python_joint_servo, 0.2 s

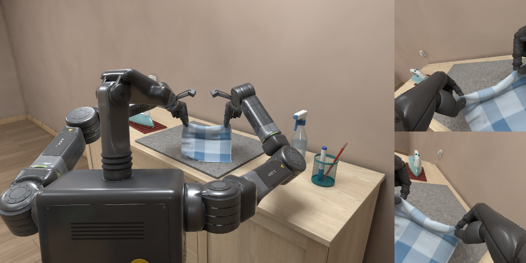R joints 93 45 -46 81 60 -78 33, 680 -296 158, 21 20 -96, 98 -7 20, 0, tips 15 41 125, 18 52 126, 6 45 63, -10 43 56, -22 42 51. L joints 118 -2 -89 54 71 -60 62, 693 -125 157, 17 -26 -95, -98 8 -20, 0, tips 16 -40 122, 17 -55 123, 7 -45 62, -10 -43 56, -22 -42 51. Torso joints 161. Camera -501 -185 566, 94 1 -35, 1 -100 -2
right.servo_j([1.625, 0.783, -0.809, 1.415, 1.046, -1.367, 0.573])
right.gripper.move(0.000)
right.move_thumb(0.015, 0.041, 0.125)
right.move_index(0.018, 0.052, 0.126)
right.move_middle(0.006, 0.045, 0.063)
right.move_ring(-0.010, 0.043, 0.056)
right.move_little(-0.022, 0.042, 0.051)
left.servo_j([2.059, -0.039, -1.556, 0.936, 1.235, -1.055, 1.084])
left.gripper.move(0.000)
left.move_thumb(0.016, -0.040, 0.122)
left.move_index(0.017, -0.055, 0.123)
left.move_middle(0.007, -0.045, 0.062)
left.move_ring(-0.010, -0.043, 0.056)
left.move_little(-0.022, -0.042, 0.051)
torso.move(0.161)

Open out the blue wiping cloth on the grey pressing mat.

right.servo_j([1.685, 0.688, -0.797, 1.214, 1.055, -1.231, 0.356])
right.move_thumb(0.016, 0.058, 0.118)
right.move_index(0.019, 0.035, 0.120)
right.move_ring(-0.010, 0.042, 0.056)
right.move_little(-0.021, 0.042, 0.051)
left.servo_j([2.105, -0.087, -1.615, 0.852, 1.162, -1.008, 1.182])
left.move_thumb(0.015, -0.042, 0.121)
left.move_index(0.016, -0.053, 0.122)
left.move_little(-0.021, -0.042, 0.051)
